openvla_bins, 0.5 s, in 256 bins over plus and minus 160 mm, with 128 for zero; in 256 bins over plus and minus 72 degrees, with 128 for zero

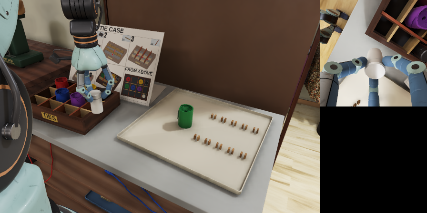R -194 -36 717, 0 85 53, 41 -48 78, 31, tips 0 -21 146, 22 13 146, -21 13 146. Base. Camera 488, 1 -85 -53

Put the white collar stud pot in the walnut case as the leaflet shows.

85 124 143 128 119 122 30 128 128 128 128 128 128 128 128 128 128 128 128
